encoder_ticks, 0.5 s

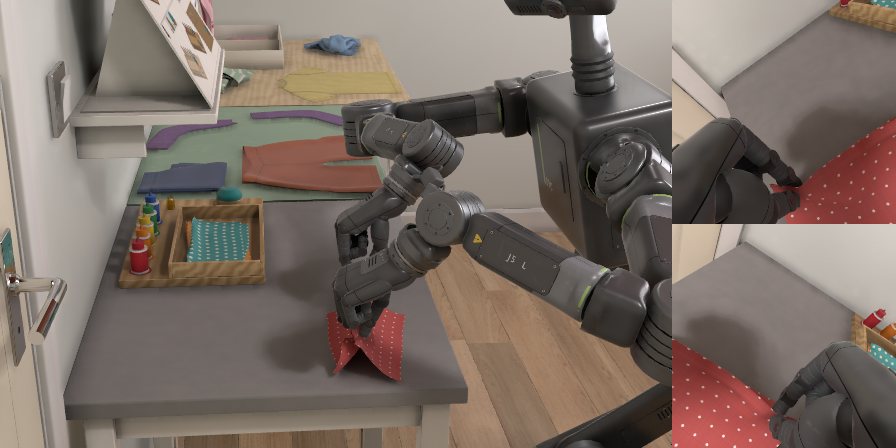R joints 95 2 -82 108 45 -101 101, 451 124 850, 4 15 -99, 100 -1 4, 0, tips 14 42 123, 17 55 124, 7 45 63, -10 43 56, -22 41 51. L joints 52 76 -32 126 71 -66 40, 469 286 848, 1 -17 -98, -99 16 -4, 0, tips 15 -42 125, 23 -52 126, 6 -45 63, -10 -43 56, -22 -42 51. Torso joints 155. Base. Camera 613 1449 1478, -9 -92 -38, -100 9 0
3129,2069,1121,3275,2557,902,3194,0,14,42,123,17,55,124,7,45,63,-10,43,56,-22,41,51,2640,2916,1685,3486,2851,1295,2500,0,15,-42,125,23,-52,126,6,-45,63,-10,-43,56,-22,-42,51,155,0,0,2048

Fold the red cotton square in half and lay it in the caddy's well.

3215,2096,1137,3282,2617,918,3177,0,17,51,119,18,44,120,7,44,63,-10,43,56,-21,41,51,2736,2864,1706,3477,2875,1199,2506,0,16,-58,119,19,-35,119,7,-44,63,-10,-44,55,-21,-41,51,156,0,0,2048
